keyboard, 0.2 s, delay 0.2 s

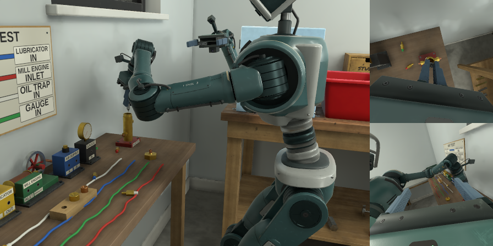R 72 72 1371, -45 7 -89, -88 10 46, 110. L -195 279 1265, -29 92 28, 69 0 72, 11. Base. Camera 438, 1 27 96, 100 -2 0

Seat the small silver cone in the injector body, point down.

L> f9 w1 x3
